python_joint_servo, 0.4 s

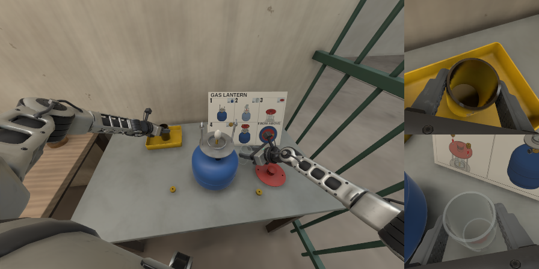R joints 48 27 -72 62 -82 27 -50, 577 -65 73, 43 65 -63, 84 -55 0, 58. L joints 73 49 -124 58 -128 -6 51, 606 404 76, 74 -16 -66, -21 -98 0, 57. Torso joints 452. Base. Head 17 45. Camera 118 23 607, 68 20 -71, 29 -96 0
right.servo_j([0.843, 0.472, -1.261, 1.087, -1.432, 0.478, -0.880])
right.gripper.move(0.058)
left.servo_j([1.271, 0.858, -2.157, 1.014, -2.229, -0.111, 0.886])
left.gripper.move(0.057)
torso.move(0.452)
base.move(0.000, 0.000, 0.000)
head.move(0.293, 0.784)

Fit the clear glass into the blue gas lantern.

right.servo_j([0.846, 0.472, -1.265, 1.087, -1.437, 0.477, -0.874])
right.gripper.move(0.053)
left.servo_j([1.275, 0.854, -2.166, 1.011, -2.229, -0.112, 0.892])
left.gripper.move(0.053)
head.move(0.291, 0.783)
